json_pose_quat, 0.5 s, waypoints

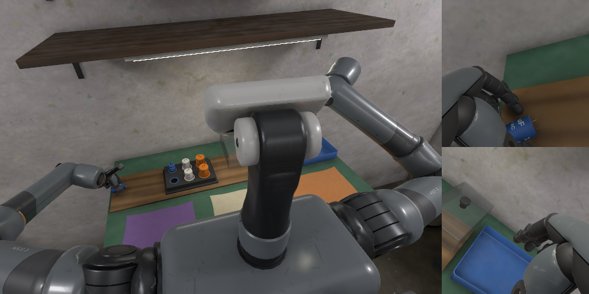R 499 -344 291, 0 0 -100, 100 0 0, 96, tips 17 -13 122, 29 106 124, 6 107 125, -18 107 121. L 639 354 28, 11 -26 -96, -93 -37 -1, 22, tips 17 -20 124, 26 -73 125, 6 -44 75, -13 -41 66. Base. Camera -110 88 715, 78 -18 -61, -25 -97 -4
{"right": {"position": [0.499, -0.344, 0.291], "rotation": [0.000, -0.707, -0.707, 0.000], "gripper": 0.096, "thumb": [0.017, -0.013, 0.122], "index": [0.029, 0.106, 0.124], "middle": [0.006, 0.107, 0.125], "ring": [-0.018, 0.107, 0.121]}, "left": {"position": [0.639, 0.354, 0.028], "rotation": [0.077, 0.820, -0.555, 0.121], "gripper": 0.022, "thumb": [0.017, -0.020, 0.124], "index": [0.026, -0.073, 0.125], "middle": [0.006, -0.044, 0.075], "ring": [-0.013, -0.041, 0.066]}, "base": [0.000, 0.000, 0.000]}

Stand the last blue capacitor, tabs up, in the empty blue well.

{"right": {"position": [0.499, -0.345, 0.291]}, "left": {"position": [0.637, 0.351, 0.030], "rotation": [-0.110, 0.844, -0.516, -0.093], "middle": [0.006, -0.044, 0.074]}}
